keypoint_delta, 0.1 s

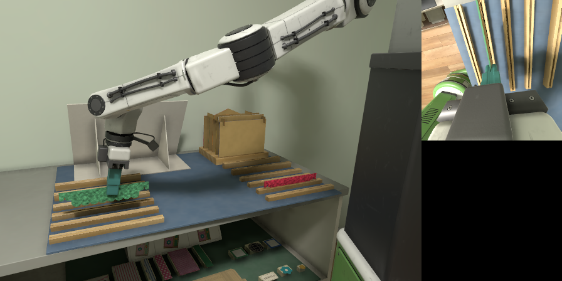R -247 334 721, -16 98 -7, -40 0 91, 1. Base. Camera 427, 1 26 97, 100 -3 0

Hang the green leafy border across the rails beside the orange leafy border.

R503444502498500505503500497
